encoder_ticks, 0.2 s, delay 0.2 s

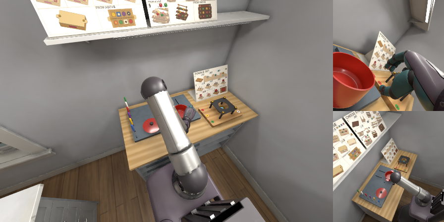R joints -6 56 -30 130 30 -67 19, 463 -265 161, 41 -53 -75, 54 -52 66, 44, tips 15 17 124, 24 77 125, 6 77 125, -10 40 66, -21 39 60. Torso joints 811. Base. Camera 14 123 833, 60 -26 -76, -39 -92 0
1980,2687,1710,3530,2386,1282,2259,44,15,17,124,24,77,125,6,77,125,-10,40,66,-21,39,60,811,0,0,2048

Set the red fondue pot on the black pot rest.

1816,2843,1877,3391,2855,1114,2169,46,15,17,124,24,77,125,6,77,125,-10,40,67,-21,39,59,811,0,0,2048
